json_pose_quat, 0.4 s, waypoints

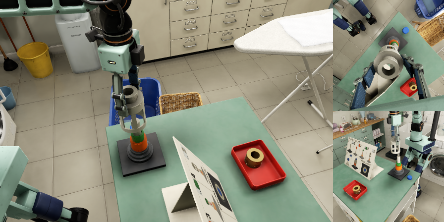R 468 184 1165, 0 0 -100, 27 96 0, 75. Camera 588 -320 1652, -3 69 -73, 100 2 -2
{"arm": {"position": [0.468, 0.184, 1.165], "rotation": [0.001, -0.135, -0.991, 0.000], "gripper": 0.075}}

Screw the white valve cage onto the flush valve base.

{"arm": {"position": [0.466, 0.217, 1.152], "rotation": [0.002, -0.013, -1.000, -0.002], "gripper": 0.062}}
